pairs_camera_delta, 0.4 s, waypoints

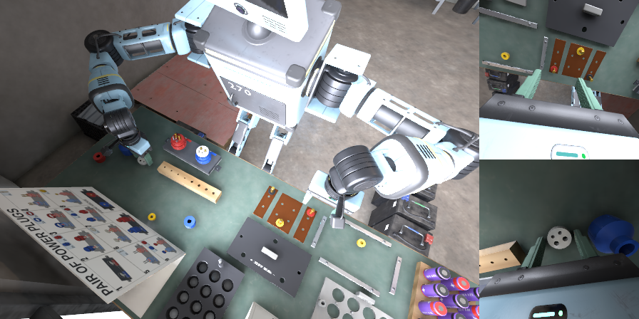R -367 -6 863, -3 53 85, -85 -45 26, 57. L 217 127 614, -4 52 85, -86 -45 24, 68. Base. Camera 754, 3 -53 -85

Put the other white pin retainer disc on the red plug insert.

R: position x=+0 y=+0 z=+1 rotation rx=-0.1 ry=-0.1 rz=+0.0 grip=-40 | L: position x=+0 y=+0 z=+0 | base forward=+0 left=+0 turn_left=+0.0
